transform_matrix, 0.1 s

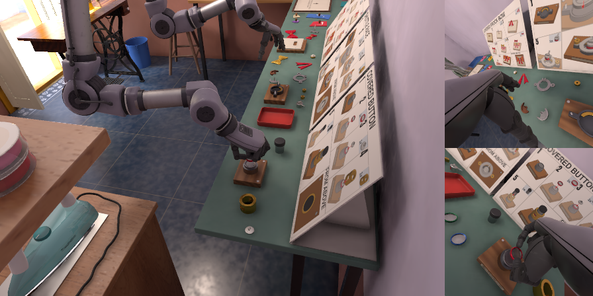R 390 -334 65, 0 0 -100, 100 0 0, 12, tips 15 26 109, 22 62 110, 5 45 63, -12 43 56, -28 40 51. L 487 212 133, 0 0 -100, -77 -64 0, 96, tips 15 12 123, 26 -105 124, 5 -106 125, -16 -106 122, -40 -102 103. Base. Camera 390 -1017 696, -9 76 -65, 99 3 -10
right matrix: 0.001 1.000 0.005 0.390 1.000 -0.001 0.005 -0.334 0.005 0.005 -1.000 0.065; gripper: 0.012; thumb: 0.015 0.026 0.109; index: 0.022 0.062 0.110; middle: 0.005 0.045 0.063; ring: -0.012 0.043 0.056; little: -0.028 0.040 0.051
left matrix: 0.644 -0.765 -0.003 0.487 -0.765 -0.644 0.002 0.212 -0.003 0.001 -1.000 0.133; gripper: 0.096; thumb: 0.015 0.012 0.123; index: 0.026 -0.105 0.124; middle: 0.005 -0.106 0.125; ring: -0.016 -0.106 0.122; little: -0.040 -0.102 0.103
base: 0.000 0.000 0.000

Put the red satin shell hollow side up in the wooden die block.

right matrix: -0.001 1.000 0.004 0.388 1.000 0.001 0.005 -0.333 0.005 0.004 -1.000 0.065; gripper: 0.000; thumb: 0.016 0.032 0.107; index: 0.022 0.057 0.108; middle: 0.005 0.044 0.064; ring: -0.012 0.042 0.056; little: -0.027 0.040 0.051
left matrix: 0.644 -0.765 -0.003 0.487 -0.765 -0.644 0.002 0.212 -0.004 0.001 -1.000 0.133
